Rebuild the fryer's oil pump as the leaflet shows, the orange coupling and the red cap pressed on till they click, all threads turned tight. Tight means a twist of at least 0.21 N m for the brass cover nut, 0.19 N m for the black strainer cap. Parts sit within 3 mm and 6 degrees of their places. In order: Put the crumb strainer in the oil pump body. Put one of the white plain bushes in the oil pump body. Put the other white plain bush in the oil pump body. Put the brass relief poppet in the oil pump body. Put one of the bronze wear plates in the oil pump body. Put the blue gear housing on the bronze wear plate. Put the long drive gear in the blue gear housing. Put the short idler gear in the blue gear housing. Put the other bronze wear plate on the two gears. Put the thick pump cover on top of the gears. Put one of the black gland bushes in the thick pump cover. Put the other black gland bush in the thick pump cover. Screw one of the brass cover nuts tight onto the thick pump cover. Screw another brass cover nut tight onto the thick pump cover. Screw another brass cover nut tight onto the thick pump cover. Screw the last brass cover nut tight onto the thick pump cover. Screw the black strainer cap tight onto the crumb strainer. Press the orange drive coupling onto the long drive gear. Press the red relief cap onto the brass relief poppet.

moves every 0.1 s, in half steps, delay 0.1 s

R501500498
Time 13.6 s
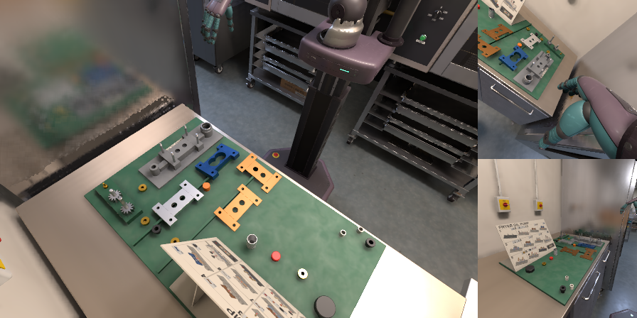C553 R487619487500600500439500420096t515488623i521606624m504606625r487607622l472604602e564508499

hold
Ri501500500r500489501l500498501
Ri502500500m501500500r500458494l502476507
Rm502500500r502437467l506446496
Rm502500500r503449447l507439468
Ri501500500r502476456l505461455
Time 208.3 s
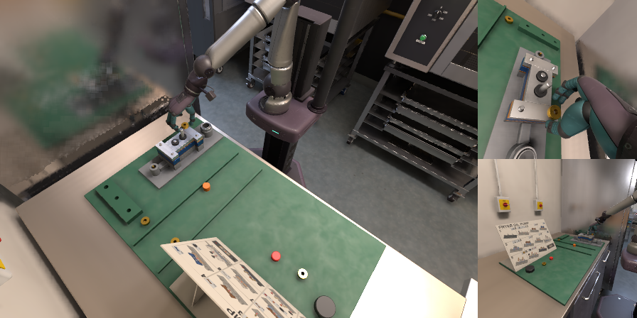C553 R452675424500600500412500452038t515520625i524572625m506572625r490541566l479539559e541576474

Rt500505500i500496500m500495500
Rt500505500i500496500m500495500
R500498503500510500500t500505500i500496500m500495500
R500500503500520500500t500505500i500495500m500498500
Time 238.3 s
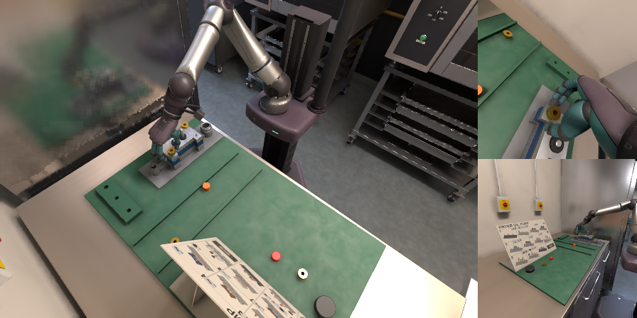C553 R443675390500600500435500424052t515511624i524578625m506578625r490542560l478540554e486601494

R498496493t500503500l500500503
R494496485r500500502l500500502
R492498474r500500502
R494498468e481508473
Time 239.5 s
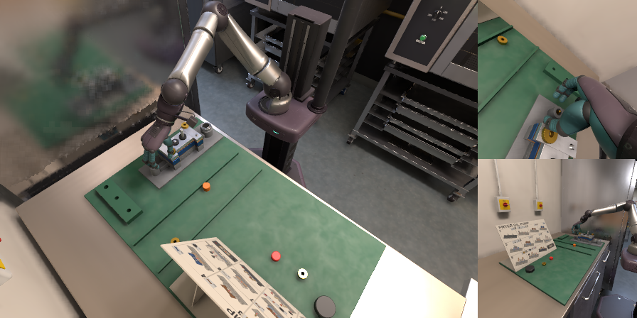C553 R438674383500600499435500424036t520528623i524579625m506579625r490541566l478539560e481604489

R496502532t491493501e506502522
R506502532t492487501e510498523
R518504529t495483501e514494521
R526502515t499480502e513490510
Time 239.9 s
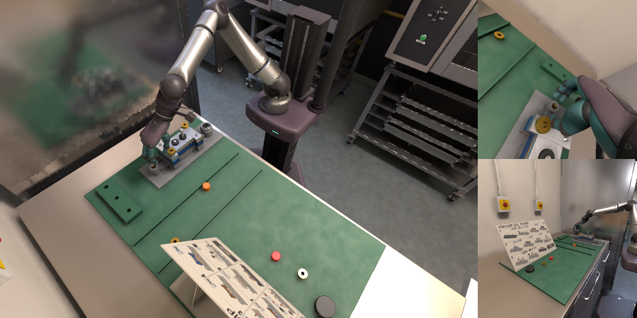C553 R438674388500600500435500424039t508525623i524579625m506579625r490541566l478539560e483603493

R528502496t503483501e510490497
R521498483t506490501e502492484
R514500478t507495500e497496480
R508498476t507501501e494498478
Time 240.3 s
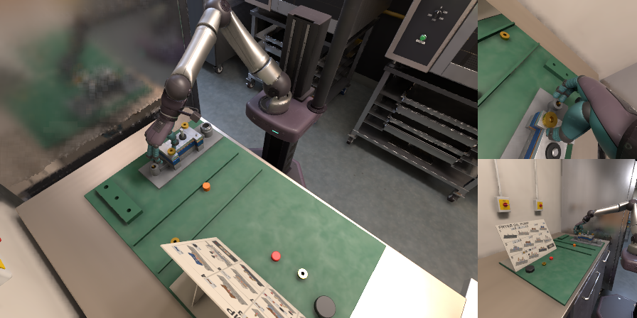C553 R441675387500600500435500424060t509504624i524579625m506579625r490541566l478539560e484602492

R507498475t508505501e493500477
R499498472t507509501e488506476
R487500475t505513501e485510476
R479500489t502516500e486512489
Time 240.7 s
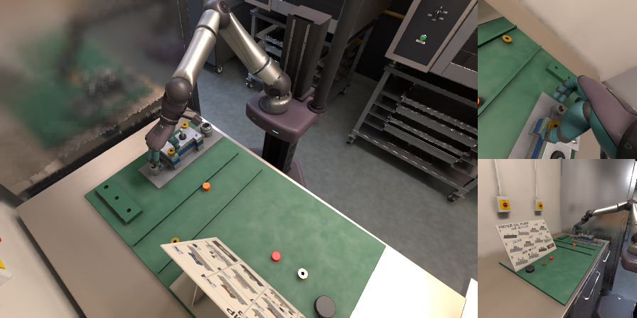C553 R442675382500600500435500424061t519503624i524579625m506579625r490541566l478539560e482603488

R474498508t499516500e490510503
R479498521t495514499e496508515
R484498528t493509499e503504520
R490500533502500501500t490503500e503504522
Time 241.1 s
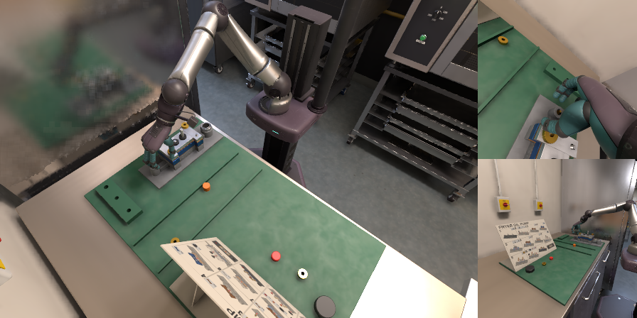C553 R439674383500600499435500424040t525524623i524579625m506579625r490541566l478539560e481604489

R493502535t488496500e506502525
R502502537t486490501
R512504534t486483502
R523506520t490477503
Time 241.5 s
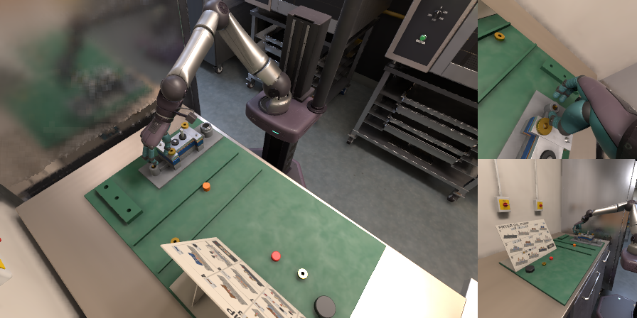C553 R438674388500600500434500425032t511532621i524579625m506579625r490541566l478539560e483603492

R528504499t496475502
R522500484t502483501
R514500478t505491500
R508500476t506497501
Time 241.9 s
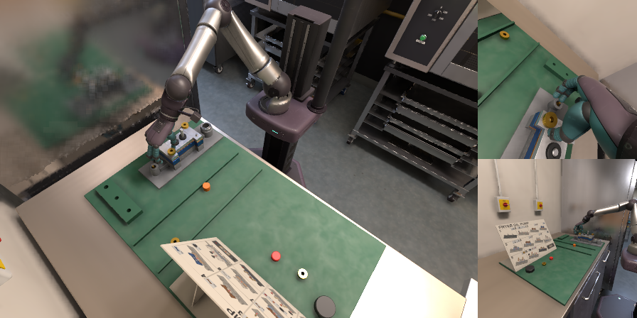C553 R441675387500600500435500424060t507504624i524579625m506579625r490541566l478539560e484602491

R505498476t507502501
R497498475t507507501
R487498477t506511501
R479498489t505515501
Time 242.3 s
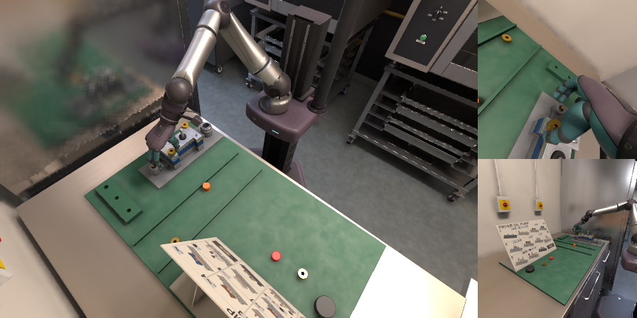C553 R442675383500600500435500424065t516499624i524579625m506579625r490541566l478539560e483602488

R475498506t501518500e485516506
R478498519t497519500e492512517
R482498527t493514499
R487498530t491511499
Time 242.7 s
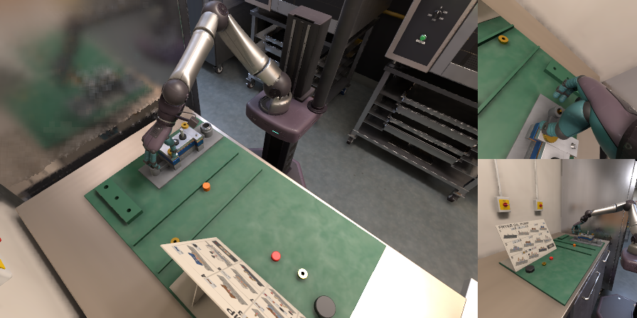C553 R439675383500600500435500424049t527515624i524579625m506579625r490541566l478539560e481604488

R489500534t486508499
R494500538t483504499
R502500537t480498500
R509500527t477491501
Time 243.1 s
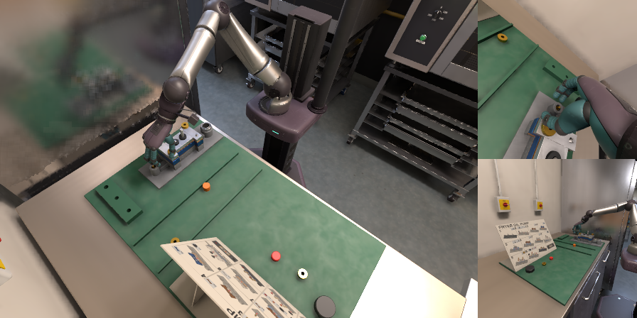C553 R440674386500600499434499425032t529532621i524579625m506579625r490541566l478539560e483603491

R515500514t475484502
R510500503t475476503
R507502498t473471502
R502502494t474467500
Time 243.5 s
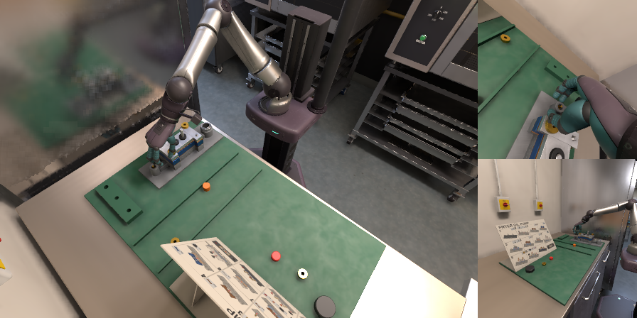C553 R442674384500600499435499424029t519535621i524579625m506579625r490541566l478539560e484601490

R499502492t475464499
R490502493t478462497
R482504497t481461496
R476504509t484462495e483518499
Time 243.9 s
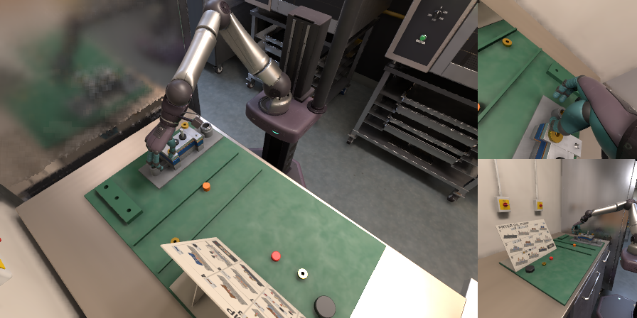C553 R442674380500600499435499424041t510523624i524579625m506579625r490541566l478539560e483602487

R473504525t485466494
R476504537t486470494
R482504544t485473494
R489506547t487474495
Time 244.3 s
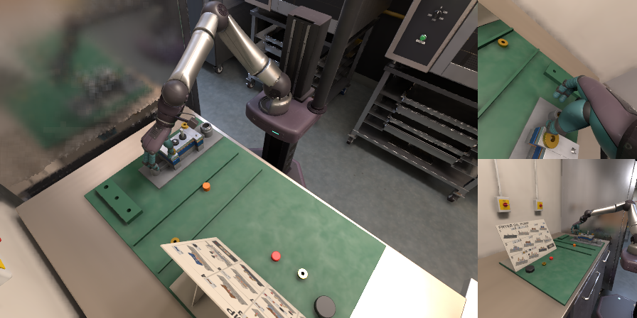C553 R439674381500600499434499424045t517519625i524579625m506579625r490541566l478539560e482603488

R491506551t487475496
R497506553t484475496
R508508552t482474497
R520510543t482472498
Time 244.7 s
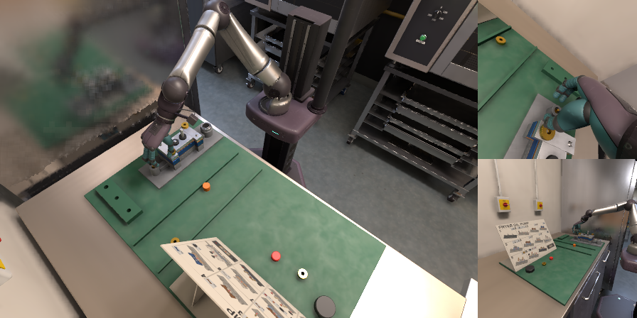C553 R439673385500600499434499425033t524531622i524579625m506579625r490541566l478539560e484602491

R529512535t483470499
R529514525t492465501
Rt495461503
Rt495459504
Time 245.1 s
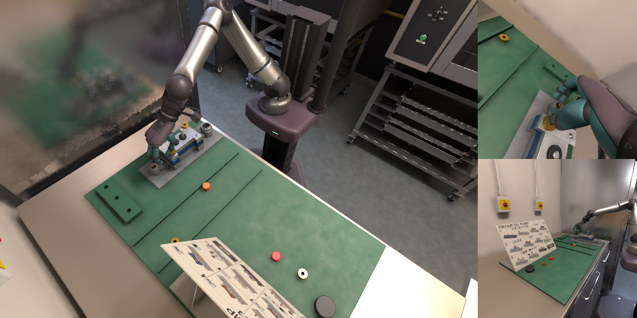C553 R441674387499600499434498425022t517542616i524579625m506579625r490541566l478539560e486600492

Rt494457505
Rt493457505
hold
R506500515t493456505
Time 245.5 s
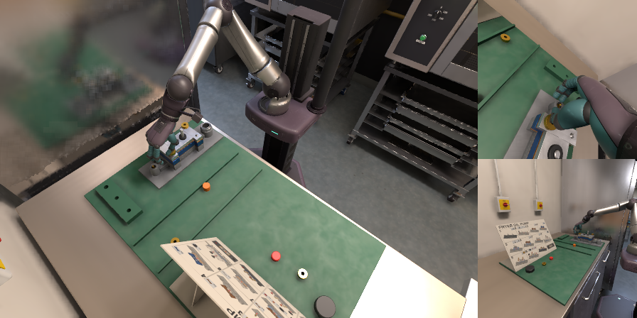C553 R442674386499600499435499424021t516542616i524579625m506579625r490541566l478539560e486601492

R502490507500500500500t494455505
R499480504t496455505e494504501
R500476507t497456505e496502502
R498490509e496504505
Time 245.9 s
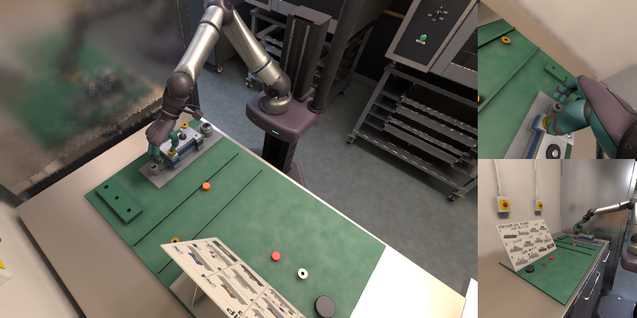C553 R442671388499600499435499424061t513503622i524579625m506579625r490541566l478539560e486601493

R504494508501500498500t501504502e502500507
R510504513t501514502e506500509
R507512513t502515502e502500507
R504518508t500509501e499502502
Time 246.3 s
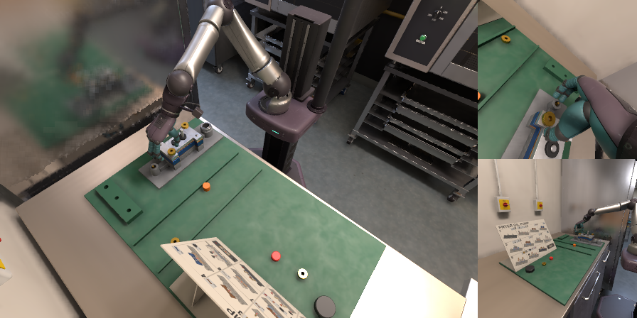C553 R443671389500600500435499424054t514510624i524579625m506579625r490541566l478539560e486601494

R502522504t501504500e494504498
R503520502
hold
Rt501502500
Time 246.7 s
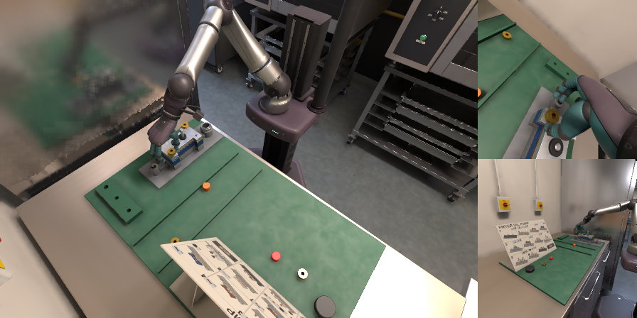C553 R443675389500600500435500424051t515513624i524579625m506579625r490541566l478539560e485601494

R502500501
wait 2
R497498488
R494498475
R496500466
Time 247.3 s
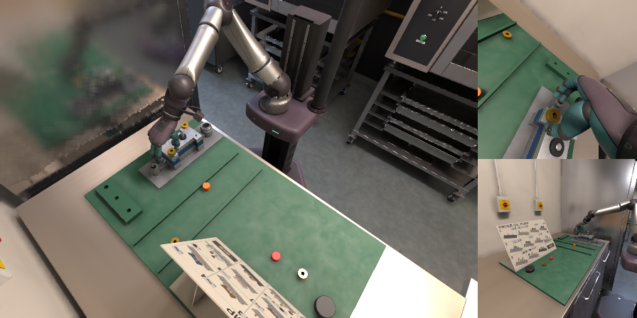C553 R442675388500600500435500424052t515512624i524579625m506579625r490541566l478539560e485601492

R498500466t501506500
R493498467t502511500
R483500472t501514500
R474500488t499516500
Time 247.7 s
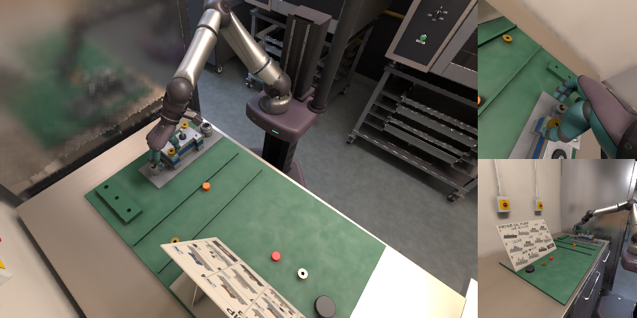C553 R442675383500600500435500424058t518506624i524579625m506579625r490541566l478539560e483602488

R471500508t496514499
R477498523t494509499
R484498531t492503499
R492500534t491496500e501506526
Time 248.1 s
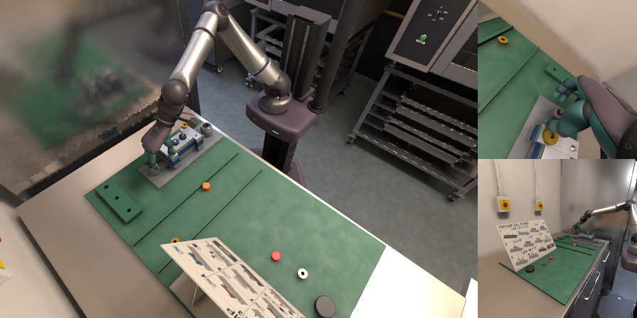C553 R438675382500600499435499424038t520526623i524579625m506579625r490541566l478539560e482603488

R496502535t491490501e502506527
R508504536t493485502e509500527
R520504530t496482502e515494524
R529504515t500481502e514490511
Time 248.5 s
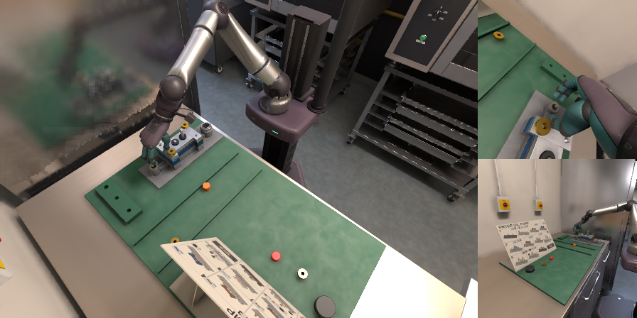C553 R437675388500600500435500424039t509525623i524579625m506579625r490541566l478539560e483603493

R529500495t503486501e509490494
R522498481t505492500
R514498475t505497500
R509498474t505501500
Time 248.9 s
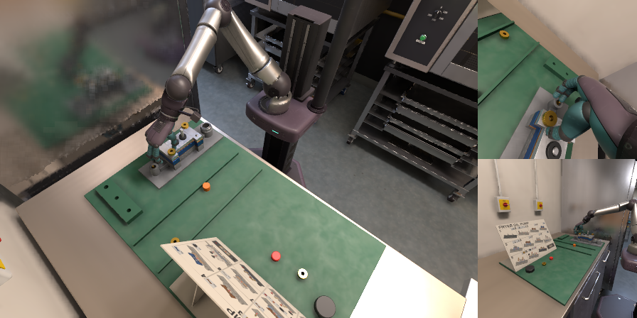C553 R441675387500600500435500424059t511505624i524579625m506579625r490541566l478539560e484602492

R505498474t504505501
R496498472t505509501
R484500475t504513501
R476500489t502515500
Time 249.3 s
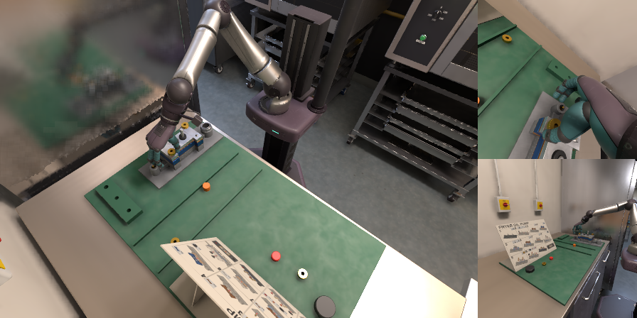C553 R442675383500600500435500424062t517502624i524579625m506579625r490541566l478539560e483602488

R474500508t498516500
R477498523t495513499
R484498531t492508499
R488500536t490502499e501506526
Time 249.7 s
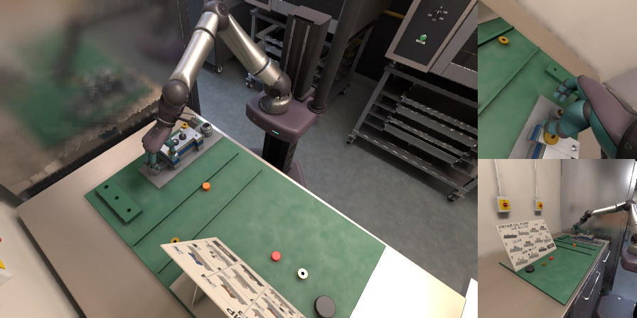C553 R439675382500600499435499424042t523522624i524579625m506579625r490541566l478539560e482603488

R492502537t488495500e502506527
R504504538t488488501e508502529
R516506535t490482502e513496525
R527504518t495479502e513492513
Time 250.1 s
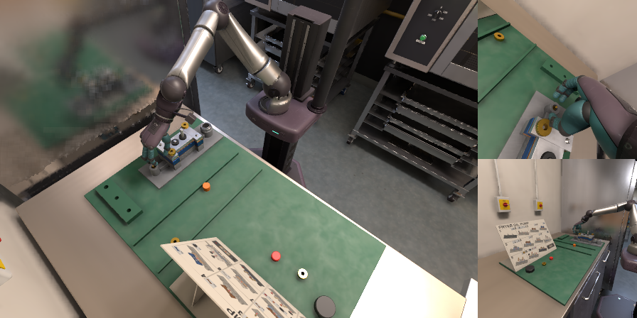C553 R437674387500600499435499424034t511530622i524579625m506579625r490541566l478539560e483603493

R530502497t501481502
R522498481t504489501
R514500475t505494501
R509498474t506499500
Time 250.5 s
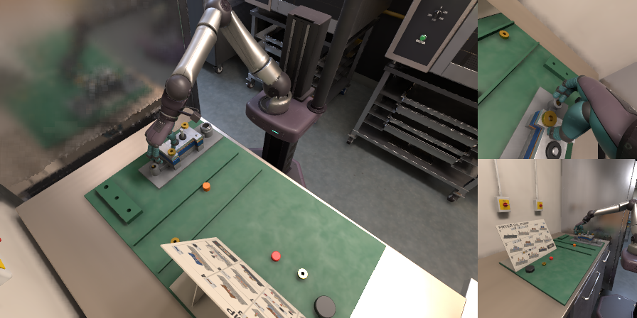C553 R441675387500600500435500424058t508506624i524579625m506579625r490541566l478539560e484602491

R505498474t507504501
R495498474t506508501
R485500476t505512501
R477500490t502515500
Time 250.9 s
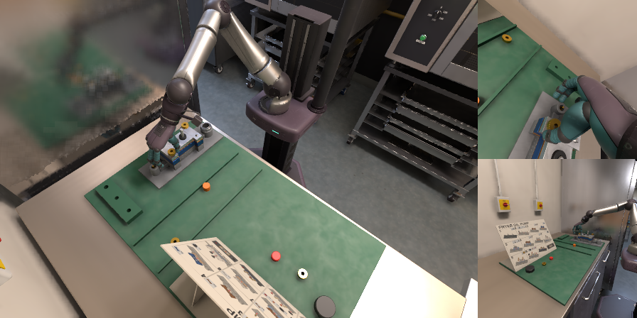C553 R442675383500600500435500424063t516501624i524579625m506579625r490541566l478539560e483602488

R474500508t499517500
R476498522t496515499
R482498529t493510499
R486500535t490504499e501508526
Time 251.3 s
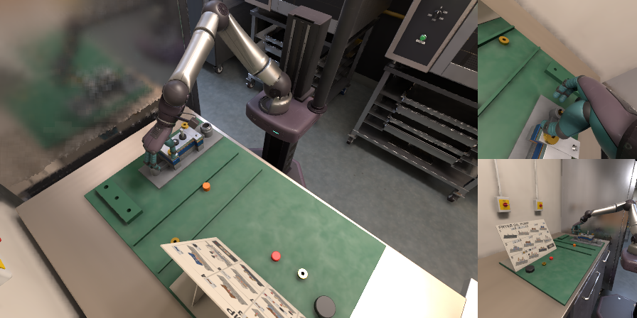C553 R439675382500600499435499424043t524521624i524579625m506579625r490541566l478539560e482603488

R492502537t488497500e501506528
R502504540t487491501e508502529
R516506535t489484502e513494525
R525506519t493480503e513490513
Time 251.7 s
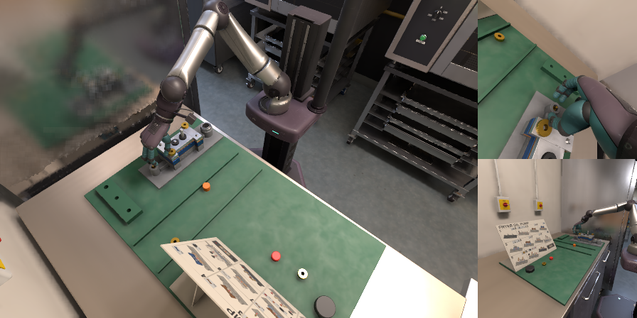C553 R437675387500600499435499424033t512531621i524579625m506579625r490541566l478539560e483603492

R531502499t499479502e510490497
R523498483t503486501
R515498477t505492500
R507500475t507498501
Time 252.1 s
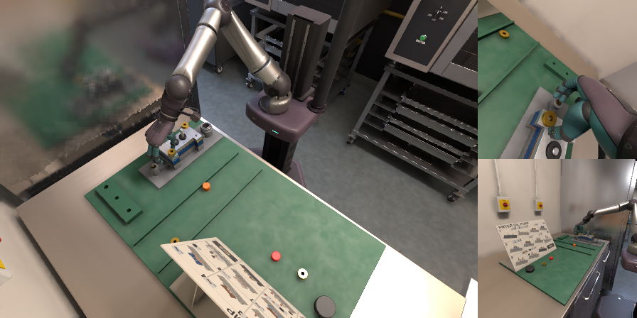C553 R441675387500600500435500424057t507507624i524579625m506579625r490541566l478539560e484602491

R505498474t507503501
R496498472t507508501
R485498476t506512501
R476500489t504515500
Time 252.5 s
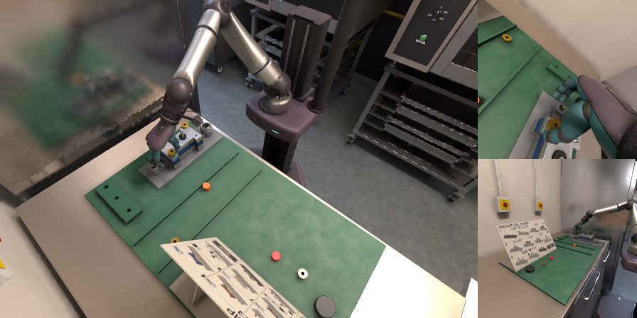C553 R442675383500600500435500424063t516501624i524579625m506579625r490541566l478539560e483602488

R472500507t500516500
R476500522t496514499
R482498529t493511499
R488500536502500501500
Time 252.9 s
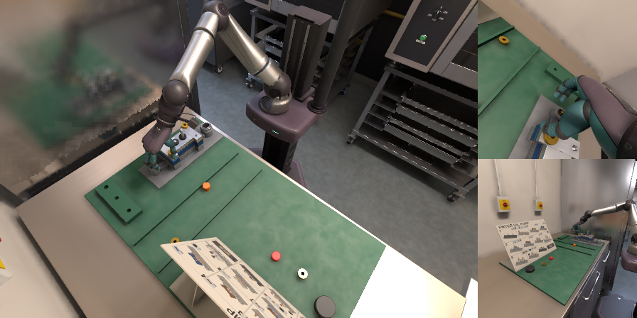C553 R439675382500600499435499424046t526518624i524579625m506579625r490541566l478539560e482603488

R490502540t488500500e502506530
R501504541t486492501
R511506539t483486502
R521508526t484480502
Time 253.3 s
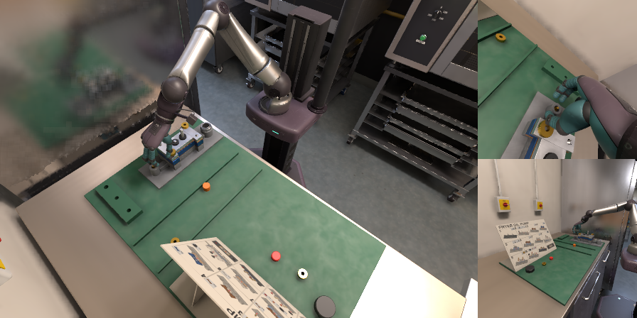C553 R438674386500600499434499424030t519534621i524579625m506579625r490541566l478539560e483603492

R528508506t488473503
R526504489t497472502
R518500476t502481501
R508500473t506490501
